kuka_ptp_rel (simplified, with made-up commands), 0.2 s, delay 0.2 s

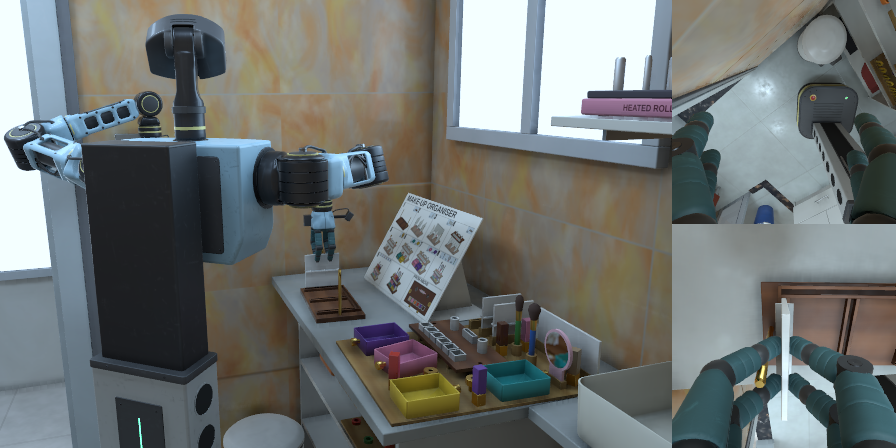R joints 90 14 -105 63 -83 78 14, 561 -72 115, -1 -1 -100, -82 -57 2, 0, tips 19 -7 131, 19 9 131, -19 9 131, -19 -8 130. L joints 148 82 -123 123 110 -107 131, 353 336 328, 0 0 -100, 0 -100 0, 112, tips 19 66 131, 19 -66 131, -19 -66 131, -19 66 131. Torso joints 741. Base. Camera -952 -696 568, 91 35 -21, 36 -93 -1

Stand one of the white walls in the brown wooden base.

R: PTP_REL {A1 -0.42, A2 -0.16, A3 -0.14, A4 -0.28, A5 -0.19, A6 -0.37, A7 -0.07}
R: GRIP(0.0)
